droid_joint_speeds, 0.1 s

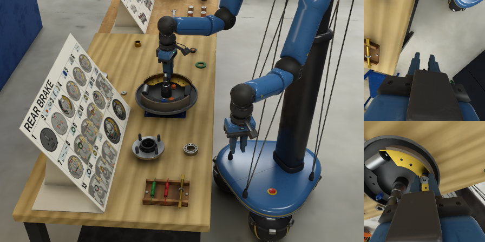R joints -13 18 92 0 -109 59, 525 -116 966, 0 0 -100, -72 -69 0, 23. L joints 26 20 88 0 -108 -130, 509 420 969, 1 0 -100, -97 26 -1, 25. Torso joints 790. Base. Camera 1182 1396 2038, -33 -70 -63, -90 44 -1

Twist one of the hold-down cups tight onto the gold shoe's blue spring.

[0.00, 0.00, 0.00, 0.00, 0.00, 0.00, 1.00, 0.00, 0.00, 0.00, 0.00, 0.00, 0.00, 0.74, 0.000, 0.000, 0.000, 0.00]
